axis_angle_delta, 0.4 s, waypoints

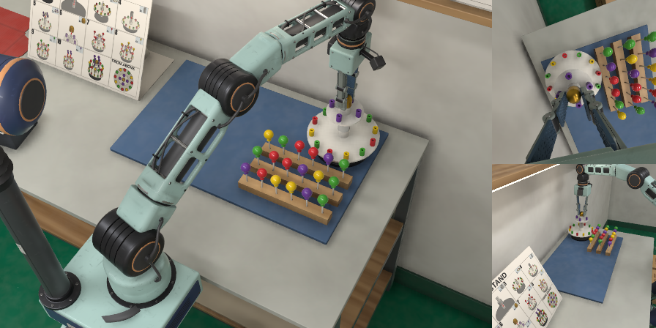R 653 -186 198, -1 1 -100, -100 5 1, 29. Base. Camera -441 -613 1421, 51 35 -78, 50 -87 -6

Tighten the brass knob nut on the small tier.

position: 0.1 -0.3 0.0; rotation: -0.01 0.00 -1.00 49.7; gripper: 2.2
base: 0.0 0.0 0.0
